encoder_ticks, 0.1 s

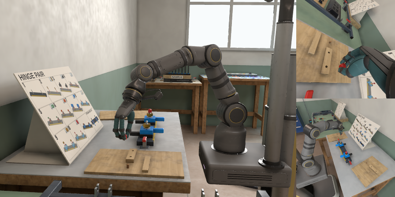R joints -11 21 26 89 13 39 -36, 464 321 67, 1 1 -100, 50 87 1, 8, tips 13 29 104, 20 50 105, 5 49 105. Torso joints 402. Base. Camera 334 1143 327, 7 -98 -17, -100 -7 2
1926,2282,2338,3065,2195,2488,1641,8,13,29,104,20,50,105,5,49,105,402,0,0,2048

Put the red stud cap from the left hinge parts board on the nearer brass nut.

2066,2130,2364,3194,2348,2543,1483,0,14,37,102,19,46,104,5,45,103,402,0,0,2048
